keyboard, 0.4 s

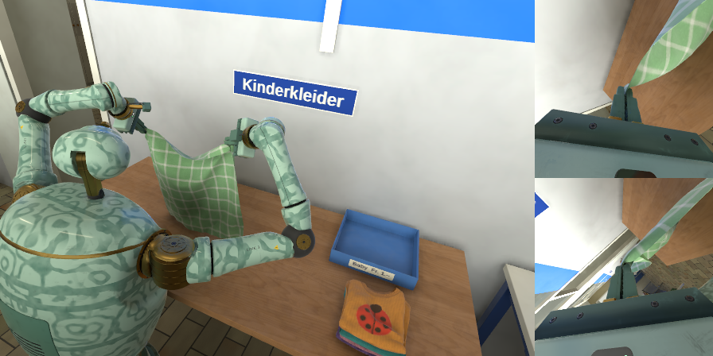R -97 401 898, -59 43 68, -7 82 -57, 2. L -420 434 1030, 18 74 64, -14 67 -73, 2. Base. Camera 1665, 3 51 86, 100 -6 0

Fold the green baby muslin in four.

R> d8 s26 k2 e1 j4 x1 L> a7 r24 s12 e6 j4 x2
